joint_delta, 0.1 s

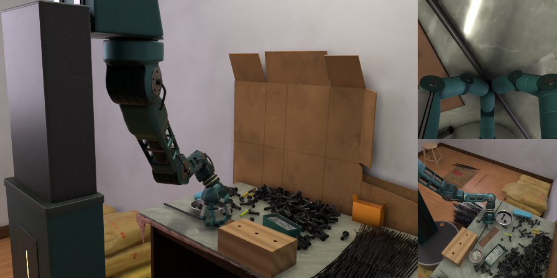R joints -32 35 54 -40 -89 -88, 527 192 725, 0 0 -100, -51 86 0, 4, tips 0 -8 136, 14 8 136, -7 4 136. Torso joints 625. Camera -410 -768 1303, 67 71 -19, 73 -68 2

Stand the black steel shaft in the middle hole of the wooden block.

R500493555499462469496t500504497i494497497m505497496
